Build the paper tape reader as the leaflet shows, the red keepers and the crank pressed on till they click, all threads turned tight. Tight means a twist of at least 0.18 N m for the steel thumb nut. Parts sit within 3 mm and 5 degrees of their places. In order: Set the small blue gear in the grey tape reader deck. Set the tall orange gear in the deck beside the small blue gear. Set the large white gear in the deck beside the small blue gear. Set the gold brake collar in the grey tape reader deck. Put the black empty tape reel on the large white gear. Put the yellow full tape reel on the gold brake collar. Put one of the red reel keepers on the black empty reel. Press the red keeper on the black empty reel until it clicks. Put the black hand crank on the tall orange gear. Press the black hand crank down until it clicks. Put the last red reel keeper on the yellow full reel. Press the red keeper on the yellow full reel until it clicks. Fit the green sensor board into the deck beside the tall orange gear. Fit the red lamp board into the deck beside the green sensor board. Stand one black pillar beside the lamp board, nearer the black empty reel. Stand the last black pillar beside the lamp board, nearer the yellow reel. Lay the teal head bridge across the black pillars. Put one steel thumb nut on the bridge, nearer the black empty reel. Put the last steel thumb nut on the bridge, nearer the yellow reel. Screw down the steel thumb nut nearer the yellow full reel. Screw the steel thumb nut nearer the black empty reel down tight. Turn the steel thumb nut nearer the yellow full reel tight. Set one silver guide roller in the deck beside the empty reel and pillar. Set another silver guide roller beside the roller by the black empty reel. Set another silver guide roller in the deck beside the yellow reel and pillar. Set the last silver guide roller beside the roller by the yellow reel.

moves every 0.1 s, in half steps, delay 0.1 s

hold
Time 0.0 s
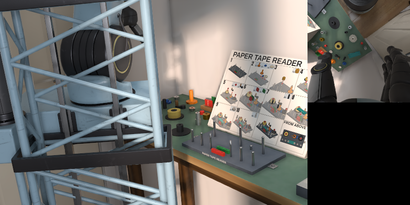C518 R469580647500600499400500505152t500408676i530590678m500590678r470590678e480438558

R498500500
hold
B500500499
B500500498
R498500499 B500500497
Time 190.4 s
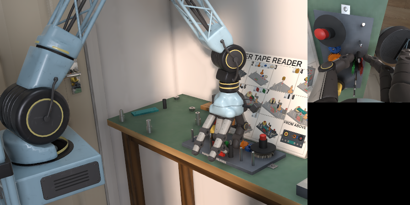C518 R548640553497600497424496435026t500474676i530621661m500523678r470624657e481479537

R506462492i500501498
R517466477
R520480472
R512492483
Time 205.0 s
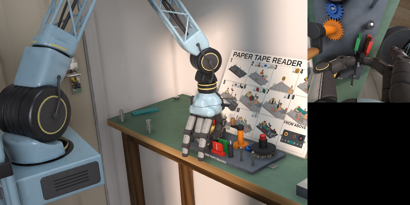C518 R534645570499600497434497425011t500481657i530594676m500515660r470595676e468481556

Rt500499500m500501500
Rt500499500
Rt500497500m500503500
Rt500492500i500510495m500508499r500509495
Rt500493500i500517491m500507500r500517490
Rt500497500i500520488r500522486
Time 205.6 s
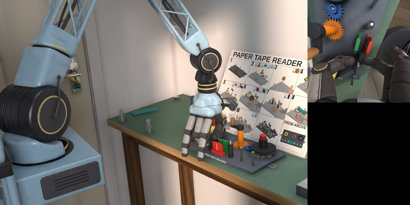C518 R534645570499600497434497425022t500476657i530599674m500521660r470600674e468481556

Ri500516489r500518488
Ri500514489r500512491
Ri500510492r500507494
Rr500504496
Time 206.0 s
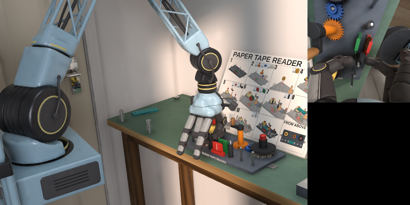C518 R534645570499600497434497425026t500474657i530619661m500523660r470621660e468481556

Ri500503497
Ri500502499r500502499
hold
R498494500t500498500m500502500
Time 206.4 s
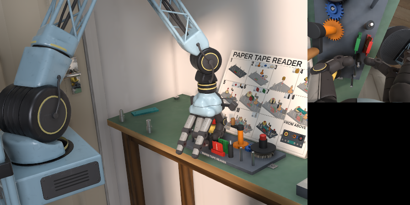C518 R534645570499600497434497425026t500474657i530625656m500523660r470625657e468481556

R493470506t500495500m500506500
R484444517t500491500m500509500
R466432544t500490501m500509500
R451438566t500493501
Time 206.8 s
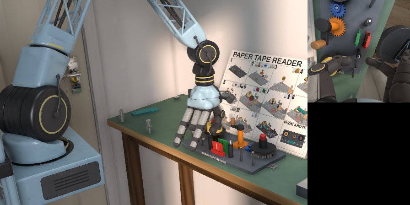C518 R532637572499600498434497425038t500469657i530624657m500530660r470625657e464478554

R442454587
R439466594t500498500
R438480598500498502500e457500519
R441488602500494502500e466504521
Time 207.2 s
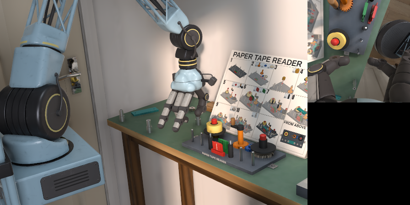C518 R520628590499600497434497425047t500464658i530624657m500534660r470625657e450474555

R443494603500480502500
R444500605502466500500
R444506605502460500500
R447508602502460500500
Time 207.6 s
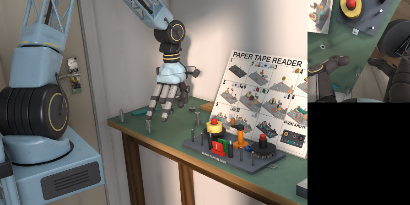C518 R508627611499600497447497415048t500463658i530624658m500534660r470625657e444476561

R448512604502460500500
R448514606502460500500
R450518603502460500500
R452520605502460501500
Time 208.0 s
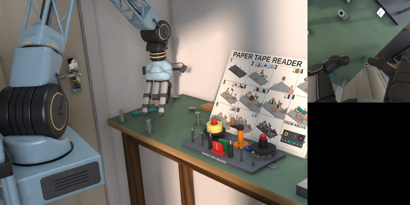C518 R497629632500600497473497404048t500463658i530624658m500534660r470625657e440481569

R454524604502460501500
R456526604504460501500
R456530604504460499500
R459530605504460499500
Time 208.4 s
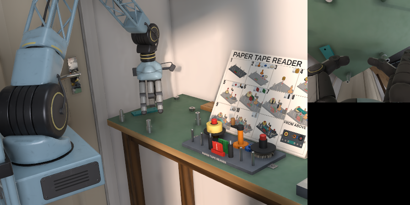C518 R488635654500600498502498400048t500463658i530624658m500534660r470625657e439490579

R462534604502460500500
R466536601502462501500
R475538583502474501500
R484534560502486501500
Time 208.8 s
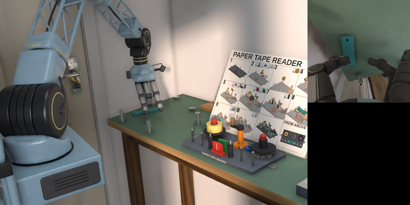C518 R480642675500600499529499404048t500463658i530624658m500534660r470625657e439502590

R491522531
R497508511504498499500
hold
R501498498
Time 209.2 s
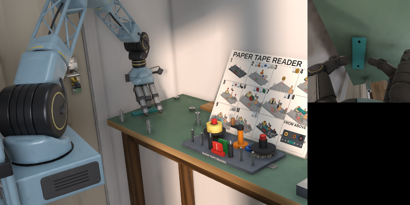C518 R479646681500600500533500406048t500463658i530624658m500534660r470625657e439509595

hold
hold
hold
R501500498
hold
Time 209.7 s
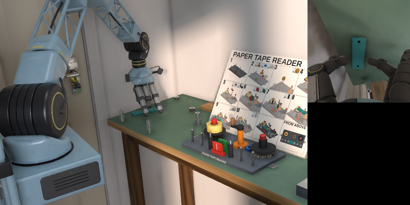C518 R479646681500600500533500405048t500463658i530624658m500534660r470625657e439508595

hold
hold
R500512500
R499526502499498502500
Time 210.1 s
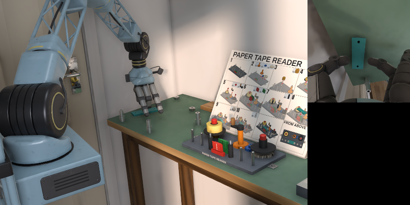C518 R479646680500600500533500405048t500463658i530624658m500534660r470625657e439508594

R499530502
R500524502
R500510500
hold
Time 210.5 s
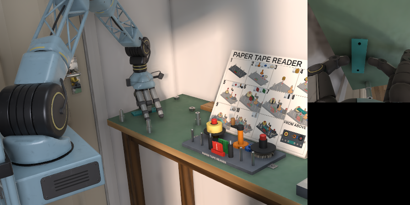C518 R479651681499600499533500406048t500463658i530624658m500534660r470625657e441512596

hold
Rt500501500m500498500
Rt500505500m500495500
Rt500508500
Rt500510500m500495500
Rt500506500m500495500
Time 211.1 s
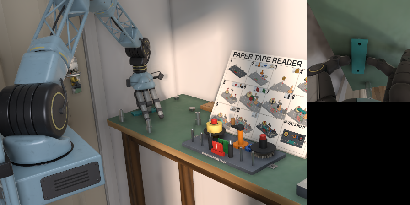C518 R479651681499600500533500406041t500467658i530624658m500531660r470625657e441512597

Rt500504500m500495500
Rt500498499m500499499
Rt500500499i500497502m500496498r500497503
Ri500493506r500493506
Rt500502499i500492507m500496499r500492507
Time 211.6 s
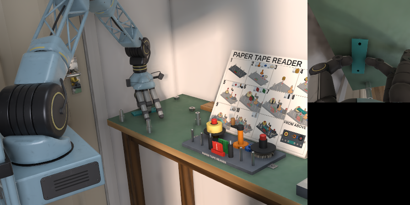C518 R479651681499600500533500406033t500471658i530623658m500527659r470624657e441512597

Rt500503499i500494505m500496499r500492506
Ri500496503r500492506
Ri500496503
R500502500r500492505
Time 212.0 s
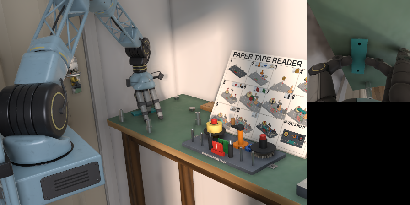C518 R479651681499600499533500406032t500471658i530614666m500526659r470614666e441512597

hold
R495490497
R488470493i500498502r500492505
R487450472502508500500m500495499r500492505e492448467
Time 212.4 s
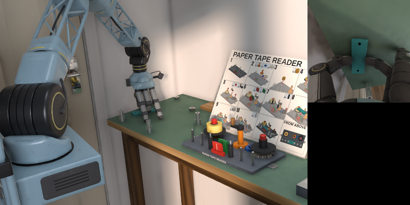C518 R478650680500600499533499406032t500471658i530612667m500526660r470609669e440512597

R493440440502518500500e490428451
R509444413502526500500t500504499i500498501r500496502
R523452401500530502500
R535462400498532500500i500497502m500495498r500498501
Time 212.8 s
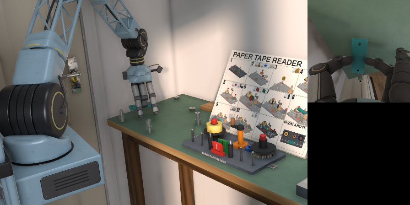C518 R478639668500600501521501402032t500471658i530609669m500526660r470602673e438499588

R542468399498532500500i500496502r500498501
R544472398498530500500
R549474399498530500500
R549478401498530500500i500496502
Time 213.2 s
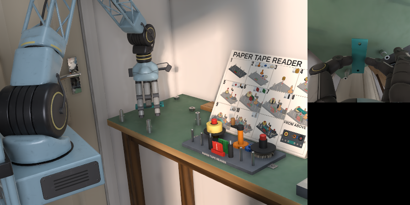C518 R486633647500600501499501400032t500471658i530605671m500526660r470600674e438487576

R551482400498530500500
R551482400498530500500i500496502
R556484401498530500500
R556484403498530500500
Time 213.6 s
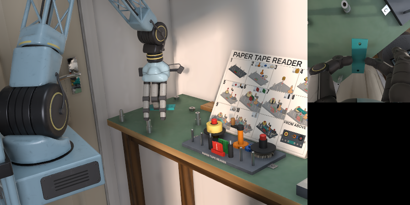C518 R497629627500600501477500403032t500471658i530601673m500526660r470600674e441479566

R556486403500530500500
R556488401500530500500
R556490403498530500500
R558492405498530500500
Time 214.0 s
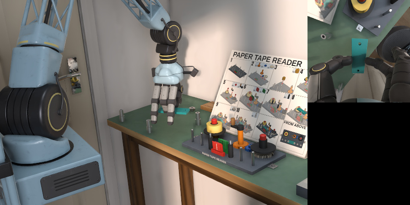C518 R508627607500600501457501410032t500471658i530601673m500526660r470600674e444474558

R559492407498530499500
R558494403498530499500
R560496404498530500500e530494470
R561500406500530500500e536496472
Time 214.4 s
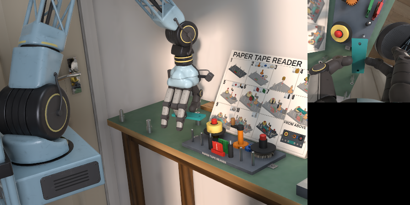C518 R520625588500600500438500421032t500471658i530601673m500526660r470600674e449472552

R565502407500530500500e536500479
R564506410500528500500
R563514414498524500500
R556522428498518499500
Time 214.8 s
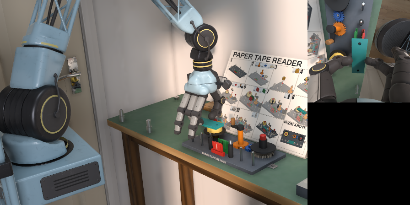C518 R534626569499600501424500435032t500471658i530601673m500526660r470600674e457472547

R542532454
R524530480
R511516495
hold
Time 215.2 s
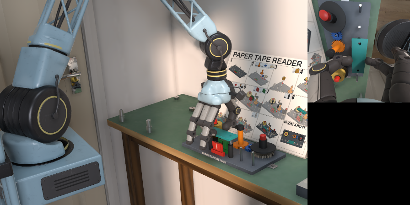C518 R541632561500600500420500440032t500471658i530601673m500526660r470600674e465475548

hold
hold
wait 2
R498500500
hold
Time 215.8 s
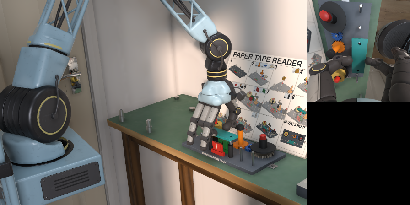C518 R541632561500600500420500440032t500471658i530601673m500526660r470600674e465476548

R498498500
hold
hold
R499504504499500502500
